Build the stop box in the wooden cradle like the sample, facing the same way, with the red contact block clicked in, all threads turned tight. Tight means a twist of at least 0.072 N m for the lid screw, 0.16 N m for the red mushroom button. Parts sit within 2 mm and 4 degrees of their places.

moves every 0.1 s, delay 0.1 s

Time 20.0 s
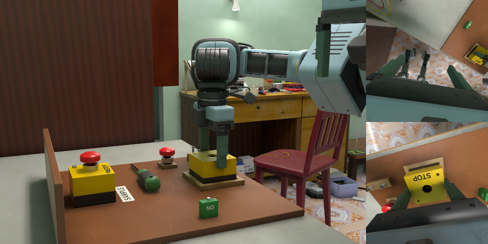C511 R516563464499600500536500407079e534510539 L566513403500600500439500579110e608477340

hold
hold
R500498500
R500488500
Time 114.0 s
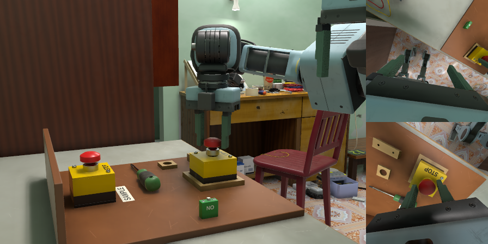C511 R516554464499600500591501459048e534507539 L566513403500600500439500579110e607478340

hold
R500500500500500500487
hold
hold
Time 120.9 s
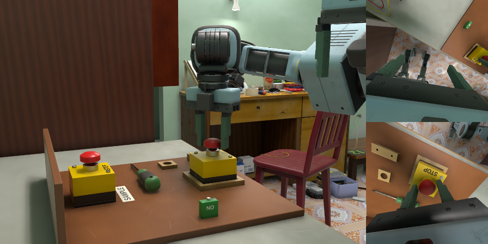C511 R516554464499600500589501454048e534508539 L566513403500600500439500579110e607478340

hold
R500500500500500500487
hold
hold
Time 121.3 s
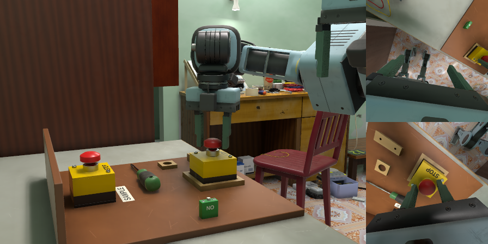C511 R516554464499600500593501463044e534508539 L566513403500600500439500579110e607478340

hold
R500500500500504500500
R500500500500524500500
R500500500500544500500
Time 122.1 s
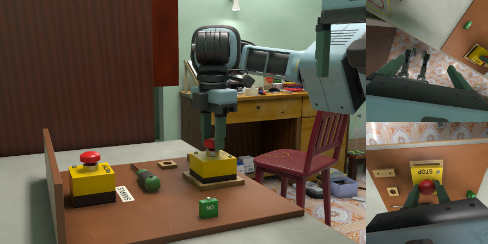C511 R516554464500600500543500410039e534508539 L566513403500600500439500579110e607478340

R499500500500556500500
R499500501500556501500
R500500501501556501500
R500501500501555500500
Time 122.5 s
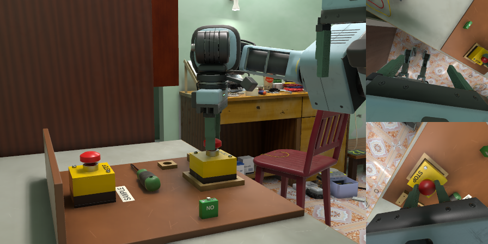C511 R516554464500600499461499408039e534508539 L566513403500600500439500579110e607478340

R499501500500555500500
R499500500500556500500
R500500500500556500500
R500500500500556500500
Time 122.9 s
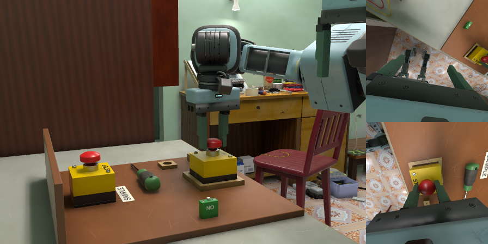C511 R516554464500600500406500466039e534507539 L566513403500600500439500579110e607478340

R500500501500555500500
R500500501500555500500e500504501
R500501500500556500500
R500501500500556500500
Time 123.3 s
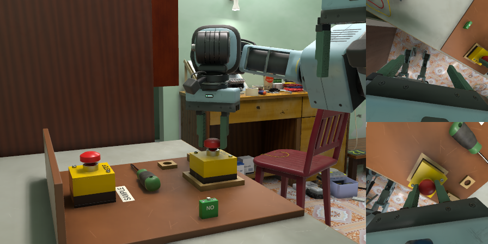C511 R516554464499600499412500547039e535507539 L566513403500600500439500579110e607478340

R500500500500556500500
R500500500500556500500
R500500500500555500500
R500500500500555500500
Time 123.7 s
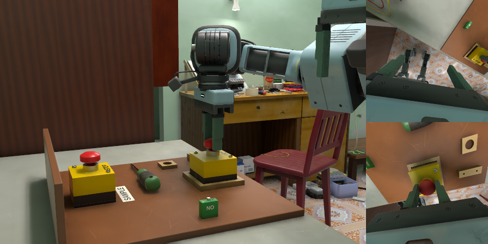C511 R516555464499600500476500597039e535507539 L566513403500600500439500579110e607478340

R500500500500556500500
R500500500500556500500
R500500500500555500500e499503500
R500500500500555500500
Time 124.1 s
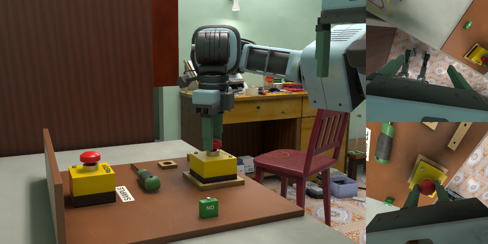C511 R516555464499600500556501583039e535506539 L566513403500600500439500579110e607478340

R500500500500556500500
R500500500500553500510
R500500500500533500509
R500500500500512500500
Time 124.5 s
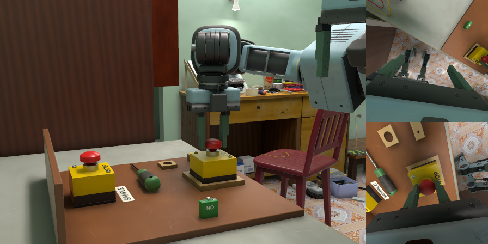C511 R516555464499600500599501517040e534507539 L566513403500600500439501579110e607478340

hold
hold
hold
R500500500500477500500
R500500500500455500500
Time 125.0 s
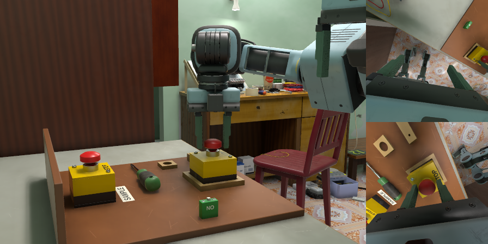C511 R516555464499600500600501506048e535507539 L566513403500600500439500579110e607478340

R500500500500448500500
R500500500500447500500
R500500500500447500500
R500500500500446500500
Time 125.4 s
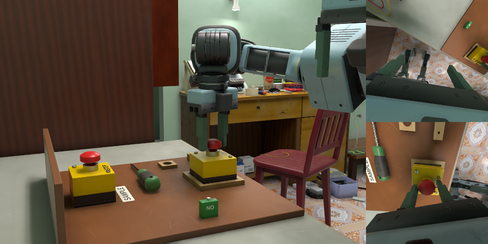C511 R516555464499600500571501570048e535507539 L566513403500600500439500579110e607478340

R500500500500446500500
R500500500500447500500
R500500500500446500500
R500500500500447500500
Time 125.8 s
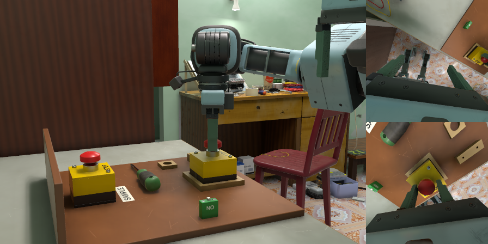C511 R516555464499600499499501600048e535507539 L566513403500600500439500579110e607478340

R500500500500447500500
R500500500500446500500e499504500
R500500500500447500500
R500500500500451500500
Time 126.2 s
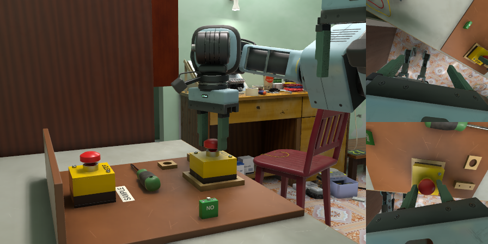C511 R516555464499600499427500568048e534507539 L566513403500600500439500579110e607478340

R500500500500469500500
hold
R500500500
R500500500500500500487
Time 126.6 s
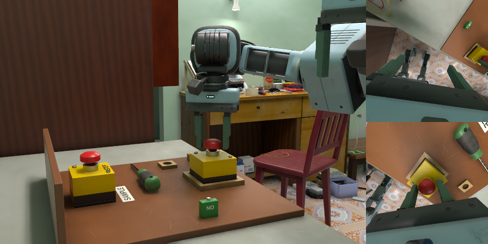C511 R516555464500600500404500527048e534508539 L566513403500600500439500579110e607478340

hold
hold
hold
R500500500500504500500
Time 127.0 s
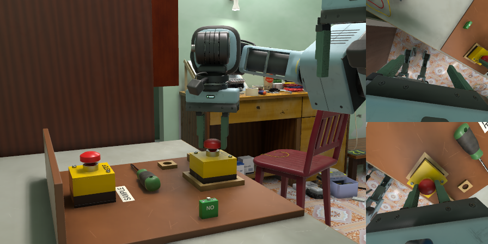C511 R516555464500600500404500527039e534508539 L566513403500600500439500579110e607478340

R500500500500523500500
R500500500500542500500
R500500500500551500500
R500500500500553500500
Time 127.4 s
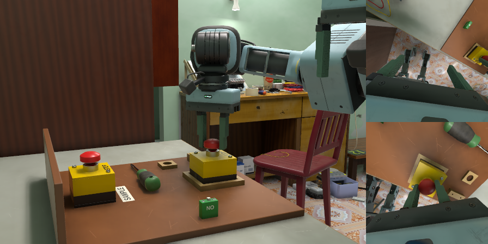C511 R516555464500600499418500557039e534508539 L566513403500600500439500579110e607479340

R500500500500553500500
R499500500500553500500
R499500500500553500500
R499500501500554500500
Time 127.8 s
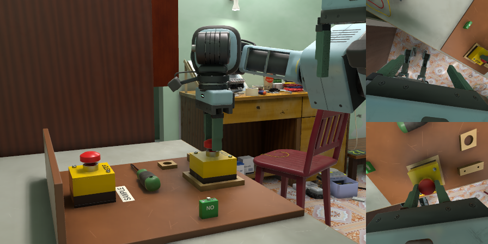C511 R516555464500600499483501598039e535507539 L566513403500600500439500579110e607478340

R500500501501553500500
R500500501501554500500
R500500500500554500500
R500500501500556500500e500503501
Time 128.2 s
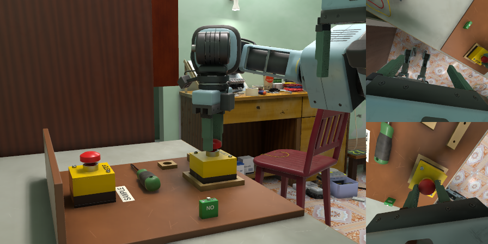C511 R516555464499600500557501582040e535506539 L566513403500600500439500579110e607478340

R500500501500555500500
R500500501500551500500
R500500500500533500500
hold
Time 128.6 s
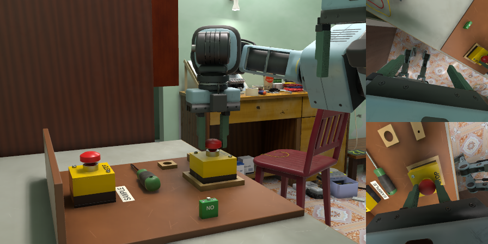C511 R516555464499600500598501518040e535507539 L566513403500600500439500579110e607478340

R500500500500504500500
hold
hold
R500500500500501500510
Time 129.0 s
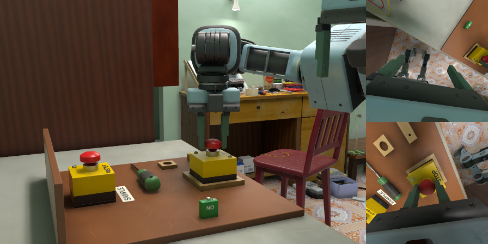C511 R516555464499600500600501507039e535507539 L566513403500600500439500579110e607478340

R500500500500501500509
hold
hold
R500500500500496500500
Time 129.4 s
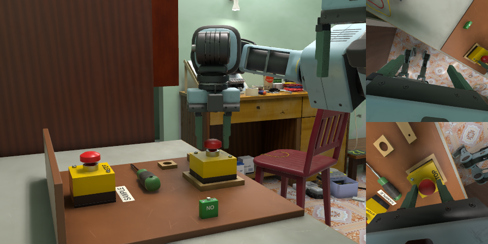C511 R516555464499600500600501506048e535507539 L566513403500600500439500579110e607478340

R500500500500478500500
R500500500500459500500
R500500500500449500500
R500500500500448500500
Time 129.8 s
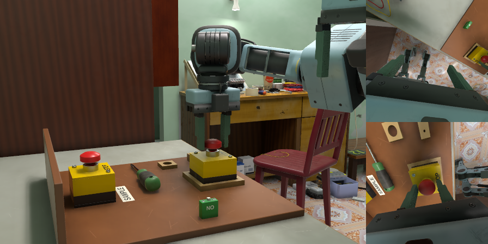C511 R516555464499600500589501546048e535507539 L566513403500600500439500579110e607478340

R500500500500448500500
R500500500500448500500
R500500500500448500500
R500500500500448500500e499504500
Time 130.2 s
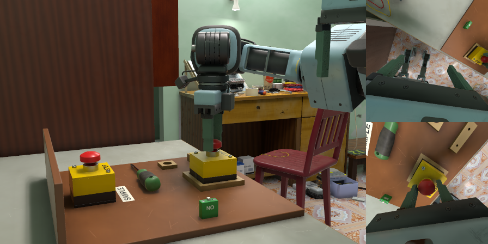C511 R516555464499600500530501595048e535507539 L566513403500600500439500579110e607478340

R500500500500448500500
R500500500500448500500
R500499500500448500500
R500500500500448500500
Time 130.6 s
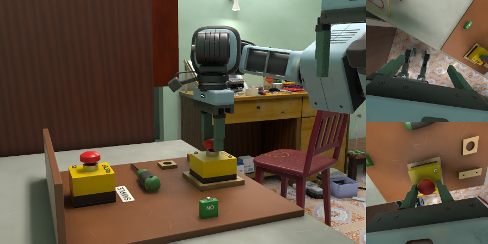C511 R516555464499600500455500589048e534508539 L566513403500600500439500579110e607478340

R500500500500448500500
R500500500500449500500
R500500500500448500500
R500500500500452500500
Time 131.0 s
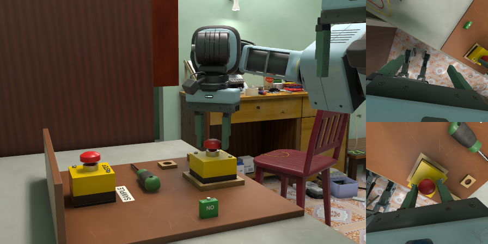C511 R516555464500600500405500531048e534507539 L566513403500600500439500579110e607478340

R500500500500469500500
hold
hold
R500500500500500500487
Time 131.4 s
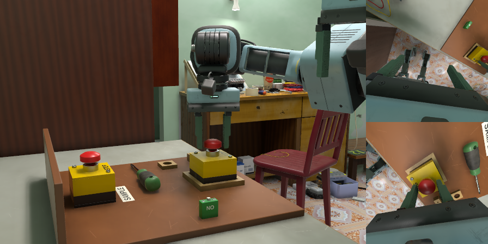C511 R516555464500600500400500495048e534507539 L566513403500600500439500579110e607478340

hold
hold
hold
R500500500500504500500
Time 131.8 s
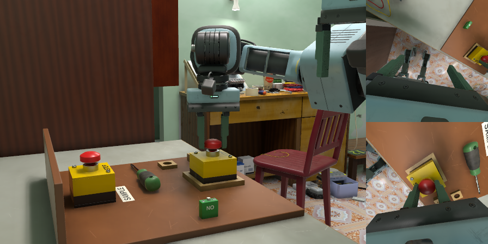C511 R516555464500600500400500494039e534507539 L566513403500600500439500579110e607478340

R500500500500522500500
R500500500500542500500
R500500500500551500500
R500500500500555500500
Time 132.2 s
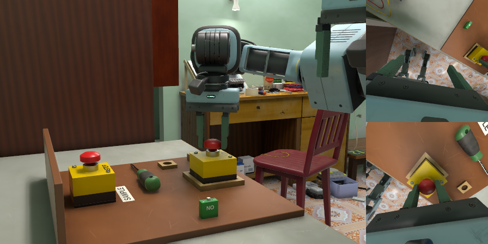C511 R516555464499600500406500534040e535507539 L566513403500600500439500579110e607478340

R500500500500554500500
R500500500500554500500
R499500500500553500500e499503500
R499500500500555500500
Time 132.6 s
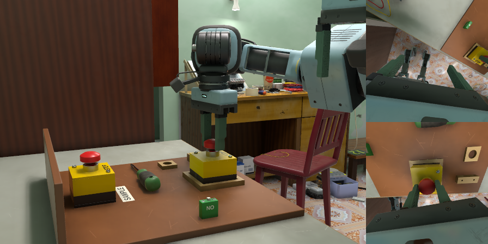C511 R516555464499600500457500590040e535507539 L566513403500600500439500579110e607478340

R500501501500554500500
R500500501500554500500
R500500501500554500500
R499500501500554500500
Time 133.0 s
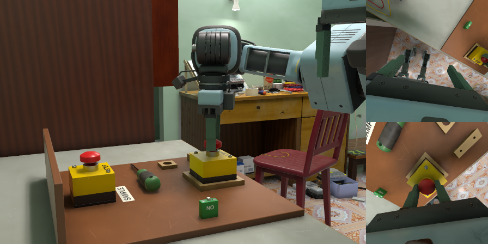C511 R516555464499600499534501594040e534507539 L566513403500600500439500579110e607479340

R500500501500554500500
R500500501500555500500
R500501501500553500500
R500501500500551500500
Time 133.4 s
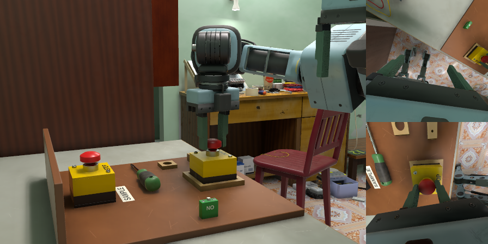C511 R516555464499600500590501543040e535507539 L566513403500600500439500579110e607478340

R500500500500532500500
R500500500500514500500
hold
hold
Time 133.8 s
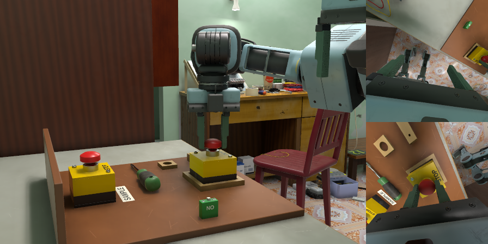C511 R516555464499600500600501506039e535506539 L566513403500600500439500579110e607478340

R500500500500501500510
hold
hold
R500500500500500500500
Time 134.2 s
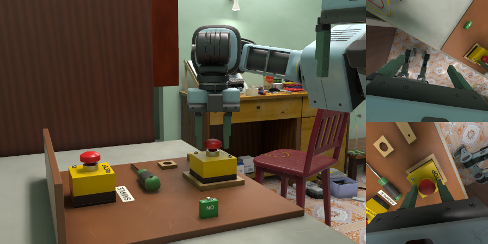C511 R516555464499600500600501505049e535506539 L566513403500600500439500579110e607478340

R500500500500496500500
R500500500500478500500
R500500500500459500500
R500500500500450500500
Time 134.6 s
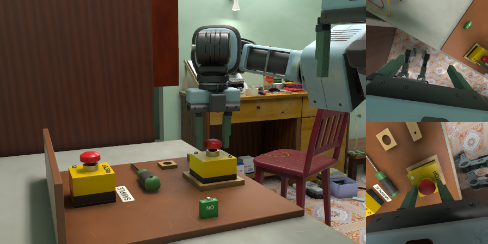C511 R516555464499600500596501527049e535506539 L566513403500600500439500579110e607478340

R500500500500448500500
R500500500500448500500
R500500500500447500500e499504500
R500500500500448500500
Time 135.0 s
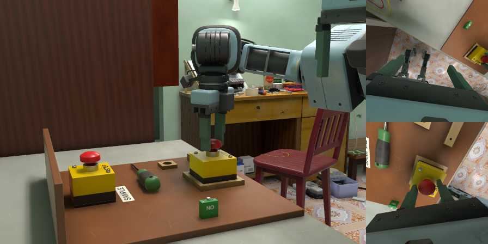C511 R516555464499600499549501587049e535507539 L566513403500600500439500579110e607478340

R500501500500448500500
R500500500500448500500
R500500500500448500500
R500500500500448500500
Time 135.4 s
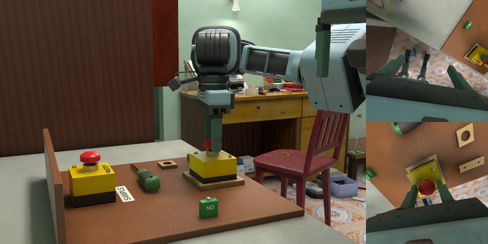C511 R516555464499600499473500596049e535508539 L566513403500600500439500579110e607478340

R500500500500447500500
R500500500500447500500
R500500500500448500500
R500500500500448500500
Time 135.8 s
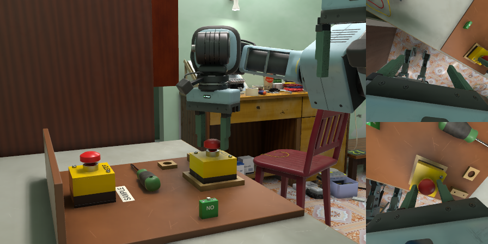C511 R516555464500600499413500549049e535507539 L566513403500600500439500579110e607478340

R500500500500451500500
R500500500500469500500
hold
hold
